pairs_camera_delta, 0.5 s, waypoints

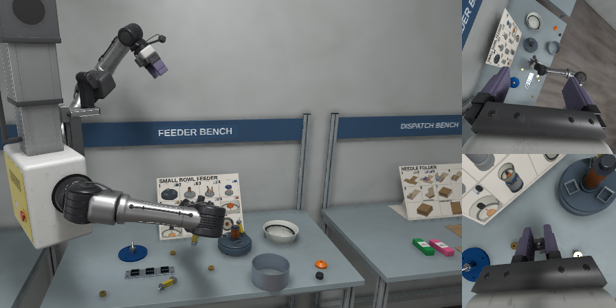R -151 321 1600, 17 55 82, 96 10 -27, 20. L -284 -325 1453, 58 75 32, 41 7 -91, 94. Base. Camera 922, 2 -96 -29

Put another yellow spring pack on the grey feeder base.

R: position x=+151 y=-10 z=+31 rotation rx=-0.7 ry=+32.2 rz=+9.4 grip=-20 | L: position x=+0 y=+0 z=+0 | base forward=+0 left=+0 turn_left=+0.0
